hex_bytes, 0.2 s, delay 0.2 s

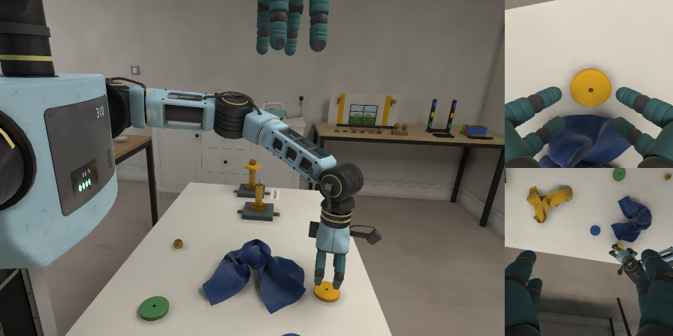R 36 -27 364, 0 100 0, -8 0 100, 112, tips 19 -66 131, 19 66 131, -19 66 131, -19 -66 131. L 175 430 552, -1 100 1, -26 1 -97, 52, tips 19 34 118, 19 -35 117, -19 -34 117, -19 34 117. Base. Camera 475, 1 32 95, 100 -3 0

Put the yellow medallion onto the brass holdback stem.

800800800800800800000800800800800800800800800800800800800800800800800800800875800800800800800800800800800800800800800800800
